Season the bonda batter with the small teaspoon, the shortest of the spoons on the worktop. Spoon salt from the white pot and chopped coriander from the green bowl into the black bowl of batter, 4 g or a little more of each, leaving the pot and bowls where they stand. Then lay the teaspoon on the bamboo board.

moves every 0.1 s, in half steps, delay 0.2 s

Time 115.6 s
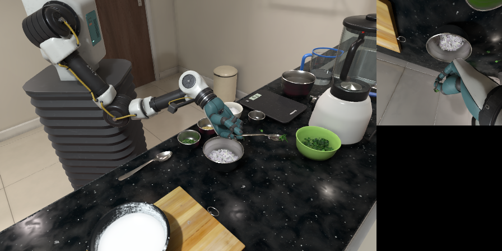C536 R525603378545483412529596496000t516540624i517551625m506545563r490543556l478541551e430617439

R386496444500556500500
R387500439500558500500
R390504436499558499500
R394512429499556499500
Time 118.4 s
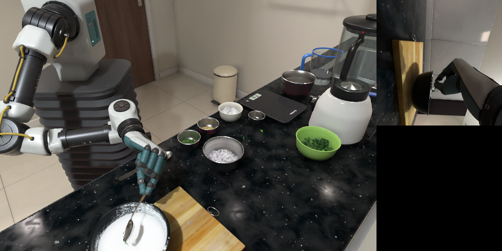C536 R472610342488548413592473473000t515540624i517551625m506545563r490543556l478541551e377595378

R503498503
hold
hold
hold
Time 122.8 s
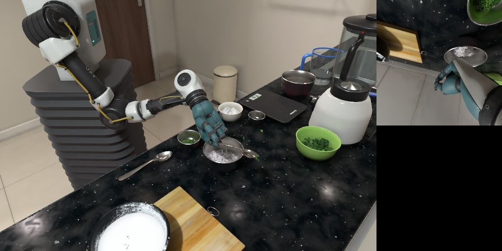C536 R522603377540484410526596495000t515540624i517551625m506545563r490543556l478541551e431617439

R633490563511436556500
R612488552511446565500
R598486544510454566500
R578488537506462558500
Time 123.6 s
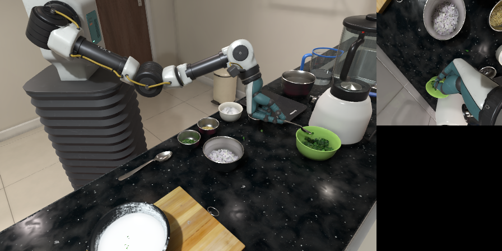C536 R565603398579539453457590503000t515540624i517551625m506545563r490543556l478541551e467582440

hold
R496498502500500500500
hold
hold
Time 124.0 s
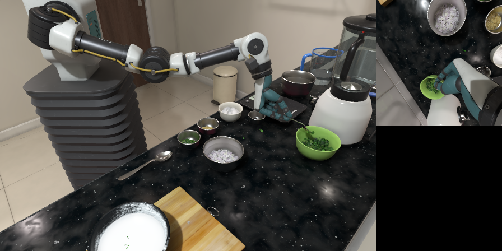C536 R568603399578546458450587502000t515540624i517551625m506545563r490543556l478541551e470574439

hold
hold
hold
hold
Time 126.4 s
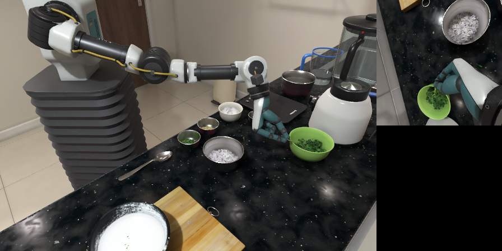C536 R565617392574550455438576482000t516540624i517552625m506545563r490543556l478541551e470575438

R477496498514510488500
R484498499509504476500
R490490502505500477500
R492476503501500484500
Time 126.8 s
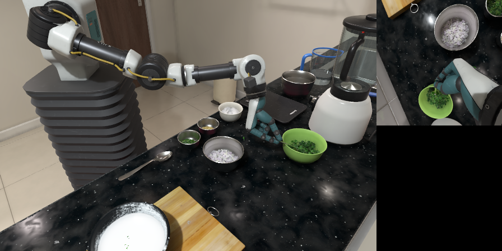C536 R560617391574550455442581494000t516541624i517552626m506545563r490543556l478541551e466583437

R495466506498500496500
R495466506
R496464504497500503500
R495470506497502503500
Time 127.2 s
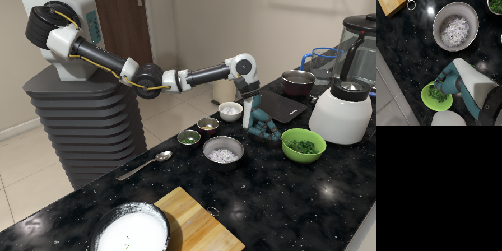C536 R559612391577546455446584494000t516541624i517552626m506545563r490543556l478541551e464586437

R496478504
R497488503499500501500
hold
hold
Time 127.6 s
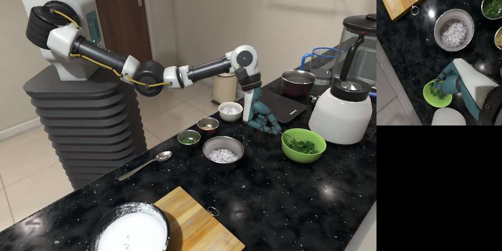C536 R559609392576547454445583493000t516541624i517552626m506545563r490543556l478541551e465585437

hold
hold
hold
R494496503
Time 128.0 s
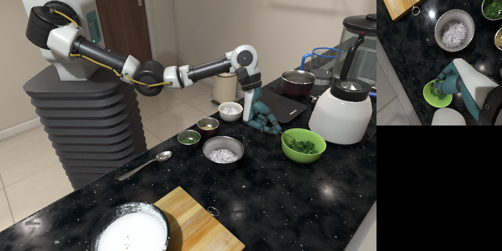C536 R559609392576547454445583493000t516541624i517552626m506545563r490543556l478541551e465585437

hold
hold
hold
R494500516489506503500
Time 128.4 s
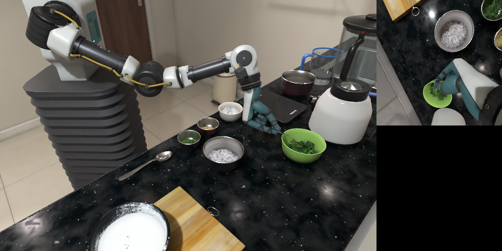C536 R558609392576547454445583493000t516541624i517552626m506545563r490543556l478541551e465585437

R490504529478510507500
R493512531478508509500
R498516520485506510500
R503518508492502512500
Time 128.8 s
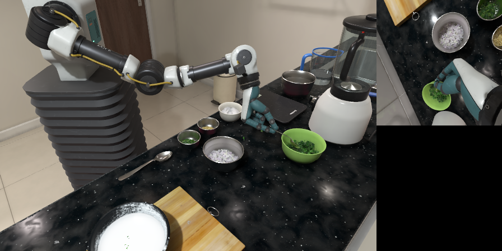C536 R557610395572544446441580487000t516541624i517552626m506545563r490543556l478541551e465585442

R504520504492498509500
R507518504486488501500
R507516507477480495500
R509512508473476491500
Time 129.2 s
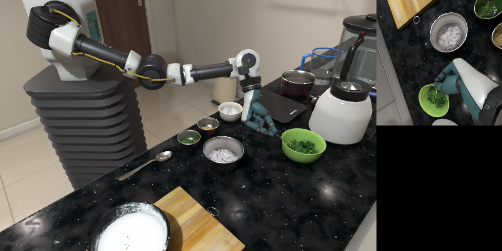C536 R559615396570544444437575480000t516541624i517552626m506545563r490543556l478541551e466583444

R509510508471476490500
R513510512477482487500
R515510516485490484500
R516508521494496483500
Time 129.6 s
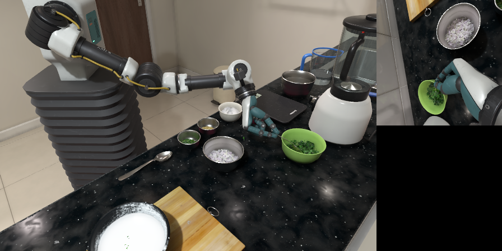C536 R561617398581529449447573458000t516541624i517552626m506545563r490543556l478541551e461591446

R515510522498498482500
R514504524508504477500
R508502524517508475500
R504498520523512475500
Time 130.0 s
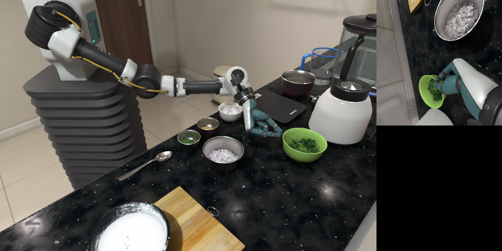C536 R565619402584516449459581458000t516540624i517552625m506545563r490543556l478541551e460592447

R496500516526514478500
R495498512529514478500
R495498512529514478500
R495500509529512478500
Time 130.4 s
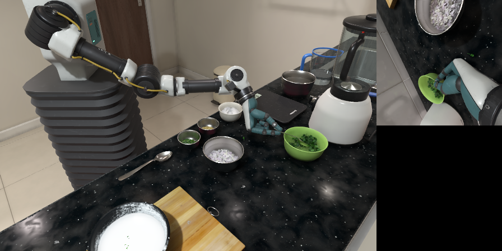C536 R565620405582513444468591475000t516541624i517552625m506545563r490543556l478541551e459593448

R493502507529510475500
R493502505527510473500
R493502505526510472500
R493500505524508471500
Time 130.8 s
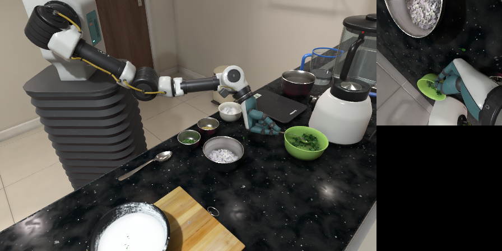C536 R564621406579512440483599497000t516541624i517552625m506545563r490543556l478541551e456596448

R489500503523506469500
R483494498516502465500
R480490489509500464500
R479484472502490469500
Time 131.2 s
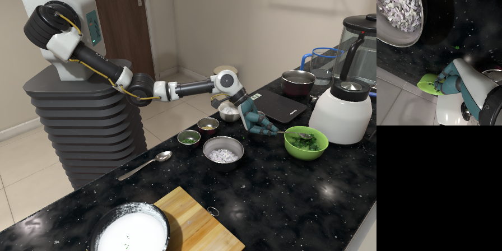C536 R563621406578504438505599513000t516541624i517552625m506545563r490543556l478541551e450603448

R481476455498478476500
R484474444495470482500
R487474444494468486500
R490482466495478493500
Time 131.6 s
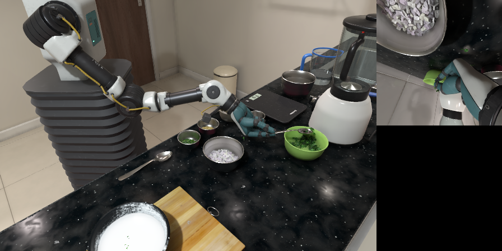C536 R559617398585490448521597515000t516541624i517552625m506545563r490543556l478541551e441611441

hold
hold
R500496503
R499496501
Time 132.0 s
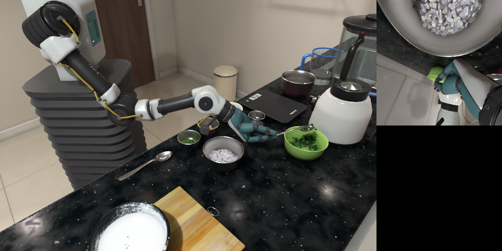C536 R559615394589486457522596515000t516541624i517552625m506545563r490543556l478541551e438613435

hold
hold
hold
hold
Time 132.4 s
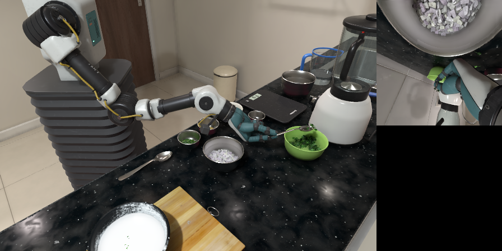C536 R559615394589487457522596515000t516541624i517552625m506545563r490543556l478541551e438612435

hold
R500484503498496526500
R503474503496492551500
R504462504495490564500
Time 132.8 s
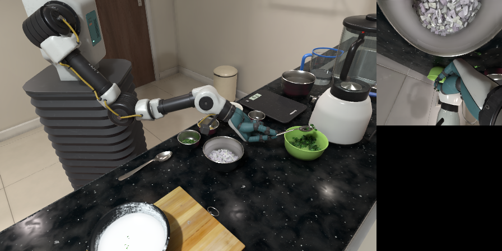C536 R559615394590492457516598515000t516541624i517552625m506545563r490543556l478541551e440612435

R504468504495490567500
R506466505495490567500
R506468505497492562500
R502476504499496540500
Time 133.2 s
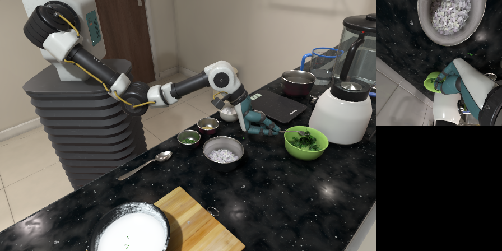C536 R560610394588531464471595511000t516541624i517552625m506545563r490543556l478541551e456597434

R497486503499498516500
hold
R497494500500500500500
R499496501
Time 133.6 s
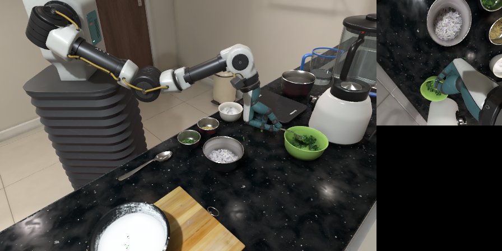C536 R560609395582546465454589509000t515541624i517552625m506545563r490543556l478541551e463588434

hold
hold
hold
hold
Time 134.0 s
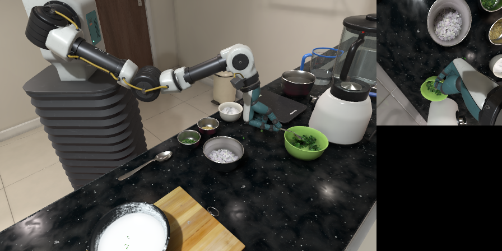C536 R560608395582546465454588509000t515541624i517552625m506545563r490543556l478541551e463588434

hold
hold
hold
hold
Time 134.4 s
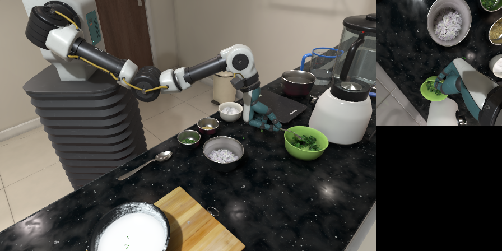C536 R560609395582546465454588509000t515541624i517552625m506545563r490543556l478541551e463588434

hold
hold
hold
R504504501499498507500
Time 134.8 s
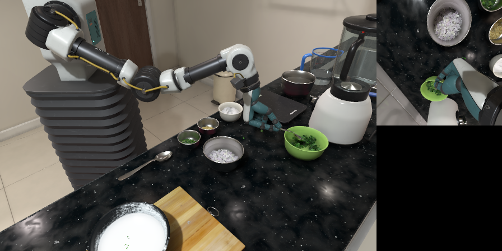C536 R560609395582546465454588509000t515541624i517552625m506545563r490543556l478541551e463588434

R513514501498494517500
R511518502498494514500
R506520503497498509500
R500522503497498503500
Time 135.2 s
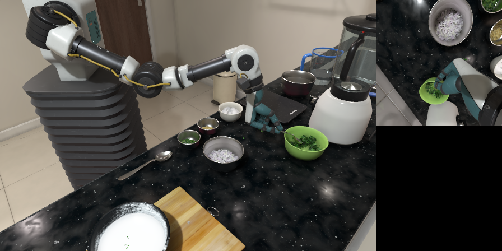C536 R562611395579552467447585507000t515541624i517552625m506545563r490543556l478541551e466583434

R500520503
R504522504497496494500
R509522505497496489500
R512520505498494485500
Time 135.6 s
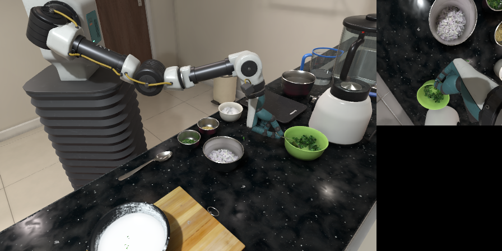C536 R563617395580551468448585504000t516541624i517552625m506545563r490543556l478541551e466583434

R512516505499494480500
R507514504500496476500
R499516501502496472500
R490516499504498469500
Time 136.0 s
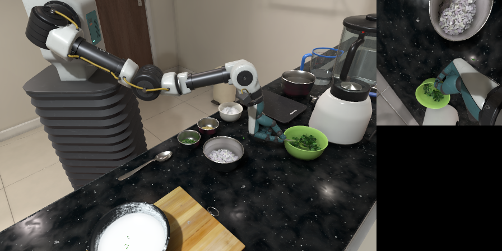C536 R566621396587538470461592503000t516540624i517552625m506545563r490543556l478541551e462589434

R483516498509498467500
R483512498517502470500
R486508501527506476500
R490506502532508480500
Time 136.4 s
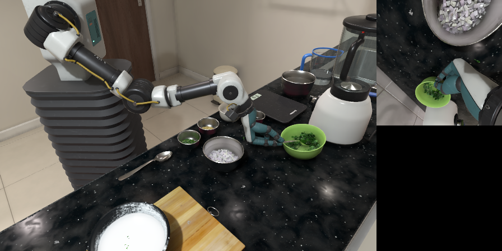C536 R564624395593523472479597509000t516540624i517552625m506545563r490543556l478541551e452601432

R492504503529508480500
R494500503516504477500
R500490503505502472500
R500482503500500467500
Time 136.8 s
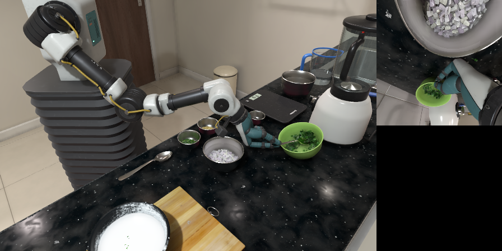C536 R563625395595512471496596528000t516541624i517552625m506545563r490543556l478541551e446606429

R500470503497502465500
R496468504490512472500
R493470510484522479500
R493472513480526484500
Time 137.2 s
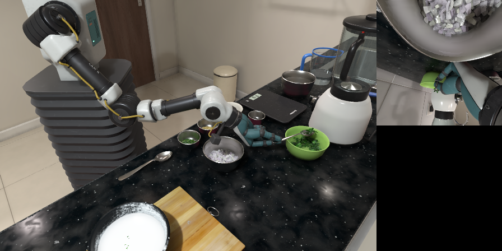C536 R563619395594492466517596524000t516541624i517552625m506545563r490543556l478541551e441610430

R496474513481524485500
R496482510488516489500
hold
hold
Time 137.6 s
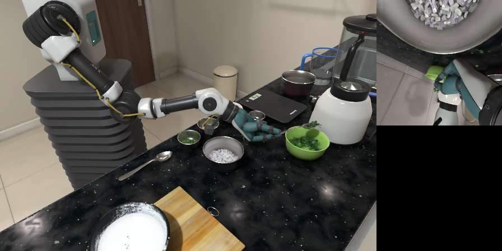C536 R562615397587480455528595511000t516541624i517552625m506545563r490543556l478541551e440611438

hold
hold
R499496501
hold
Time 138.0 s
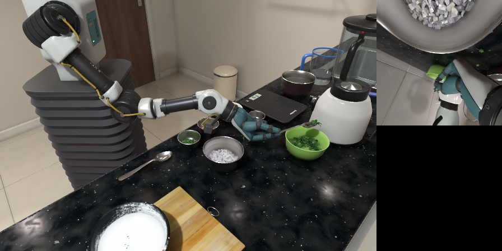C536 R562615396587479455528595511000t516541624i517552625m506545563r490543556l478541551e440612438

hold
hold
hold
hold
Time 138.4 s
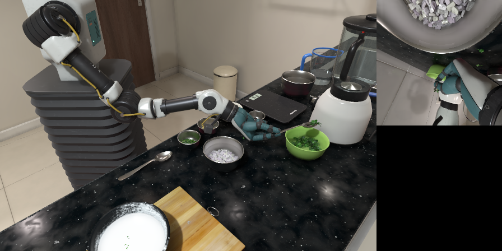C536 R562615396587479455528595511000t516541624i517552625m506545563r490543556l478541551e440612438

R474486495500510500500
R450476486500520500500
R426466480501530501500
R411460475501538501500
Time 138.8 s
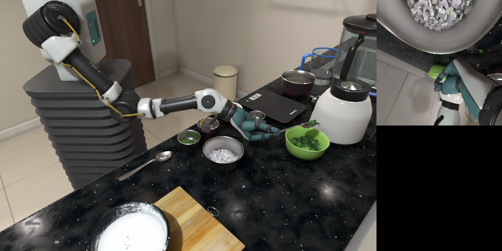C536 R557613395584480449528595509000t516541624i517552625m506545563r490543556l478541551e437613439

R400456470501544501500
R391458465500548500500
R388464459500550500500
R388474453500554500500
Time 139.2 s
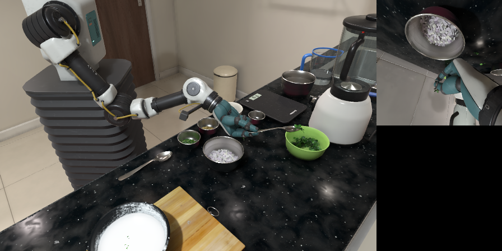C536 R538606387567481428529596502000t516541624i517552625m506545563r490543556l478541551e430617441

R389482449500556500500
R390490445499558499500
R390496442499560499500
R393498439499558499500
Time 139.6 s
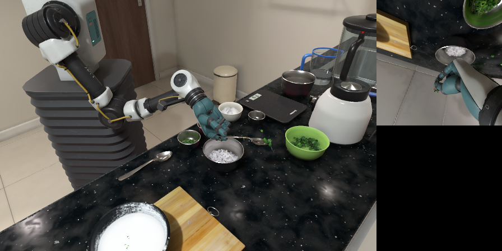C536 R514602376536482409528596492000t516541624i517552625m506545563r490543556l478541551e425619439

R396502436500558500500
R398506430500558500500
R402512426500558500500
R405518420501556499500
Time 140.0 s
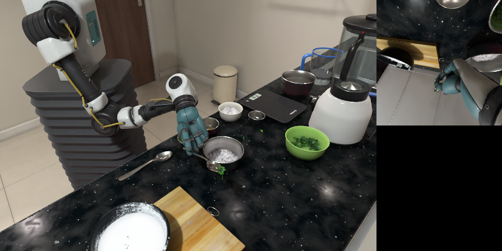C536 R492604363498481402522596481000t516541624i517552625m506545563r490543556l478541551e422620428

R409520419501556493500
R416518423501552484500
R443512444503538462500
R469506466503524440500
